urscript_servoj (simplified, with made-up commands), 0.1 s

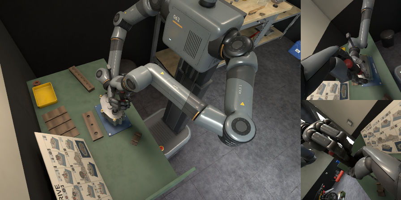R joints 17 49 -58 93 -14 44 140, 419 -5 1085, -49 87 1, 87 49 -1, 4, tips 17 37 123, 24 58 124, 6 57 125, -14 57 121. L joints 58 54 -65 128 72 -55 4, 435 -30 1135, 0 1 -100, -18 98 1, 24, tips 18 -28 123, 25 -69 124, 6 -66 123, -13 -41 60. Torso joints 844. Base. Camera 698 392 1807, -42 -39 -82, -77 63 10
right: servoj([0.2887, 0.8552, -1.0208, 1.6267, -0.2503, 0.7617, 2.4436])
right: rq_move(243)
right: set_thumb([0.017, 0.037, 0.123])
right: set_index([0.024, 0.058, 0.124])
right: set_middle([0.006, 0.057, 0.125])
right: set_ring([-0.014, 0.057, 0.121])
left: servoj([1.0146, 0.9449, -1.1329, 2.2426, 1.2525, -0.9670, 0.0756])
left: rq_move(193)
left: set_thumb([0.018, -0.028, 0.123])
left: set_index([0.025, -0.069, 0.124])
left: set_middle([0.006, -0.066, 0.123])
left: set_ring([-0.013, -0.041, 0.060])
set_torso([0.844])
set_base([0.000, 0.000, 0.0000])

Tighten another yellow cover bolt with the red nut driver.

right: servoj([0.2889, 0.8555, -1.0209, 1.6277, -0.2508, 0.7604, 2.4441])
right: rq_move(246)
right: set_thumb([0.017, 0.037, 0.124])
right: set_index([0.024, 0.057, 0.124])
right: set_ring([-0.014, 0.058, 0.121])
left: servoj([1.0832, 0.8859, -1.0935, 2.0857, 1.6573, -1.0550, -0.5073])
left: rq_move(189)
left: set_thumb([0.019, -0.026, 0.123])
left: set_index([0.025, -0.068, 0.123])
left: set_middle([0.006, -0.069, 0.123])
left: set_ring([-0.013, -0.041, 0.062])
set_base([0.000, 0.000, -0.0005])
